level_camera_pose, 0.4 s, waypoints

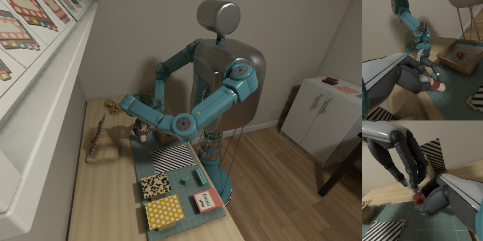R -202 661 774, 12 46 -88, -99 -1 -14, 25, tips 13 26 124, 21 66 125, 4 66 126. L -203 600 772, 2 100 0, 5 0 -100, 17, tips 16 -29 124, 24 -60 125, 6 -60 125. Base. Camera 1550, 2 59 81, 100 -3 0
R449665443512546412401499486025t500500500i500500500m500500500 L449650443502600500505500400017t500500500i500500500m500500500 B500500500

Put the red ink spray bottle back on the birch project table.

R449664444512545412401499486010t506526491i499483494m501488494 L450649442502600500505500400021t500503500i500497500m500497500
